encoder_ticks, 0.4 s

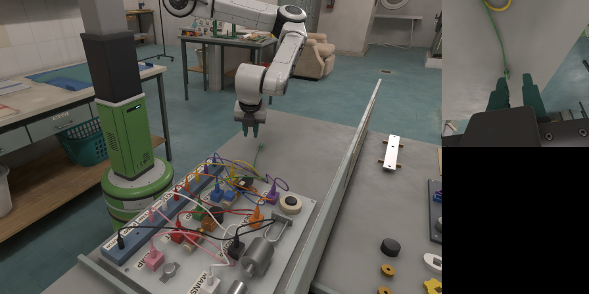R joints -29 80 112 106 -78 -95 -10, 653 -83 113, -13 38 -92, -95 -32 0, 22. Torso joints 562. Base. Camera 1000 -837 535, -45 73 -50, 85 52 -1
1722,2960,3323,3254,1161,962,1932,22,562,0,0,2048

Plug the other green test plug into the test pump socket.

1746,2958,3429,3198,1210,948,2025,22,561,0,0,2048
